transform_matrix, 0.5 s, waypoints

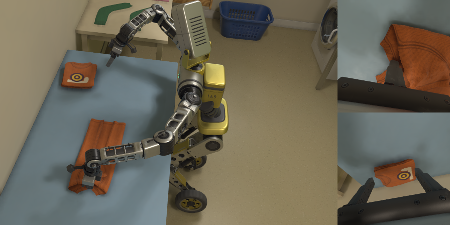R 492 -121 164, 43 1 -90, -1 100 0, 99. L 453 599 15, 14 -3 -99, -2 -100 3, 0. Base. Camera 179 1479 1368, -2 -72 -70, -99 -7 10
right matrix: -0.904 -0.012 0.428 0.492 -0.009 1.000 0.008 -0.121 -0.428 0.003 -0.904 0.164; gripper: 0.099
left matrix: 0.989 -0.020 0.145 0.453 -0.015 -0.999 -0.034 0.599 0.146 0.031 -0.989 0.015; gripper: 0.000
base: 0.000 0.000 0.000

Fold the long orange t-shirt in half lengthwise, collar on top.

right matrix: -0.904 -0.012 0.428 0.492 -0.010 1.000 0.008 -0.121 -0.428 0.003 -0.904 0.164
left matrix: 0.990 -0.021 0.142 0.452 -0.015 -0.999 -0.040 0.607 0.143 0.037 -0.989 0.012; gripper: 0.021
